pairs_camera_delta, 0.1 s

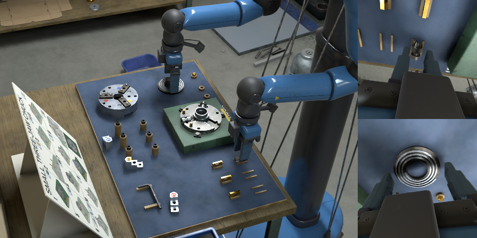R -25 -132 1970, -4 75 66, -18 -66 73, 94. L 181 92 1716, -4 75 66, -36 -63 69, 28. Base. Camera 1250, 4 -75 -66

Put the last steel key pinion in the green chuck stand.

L: position x=+0 y=+0 z=+0 rotation rx=-0.1 ry=+0.1 rz=+0.1 | base forward=+0 left=+0 turn_left=+0.0
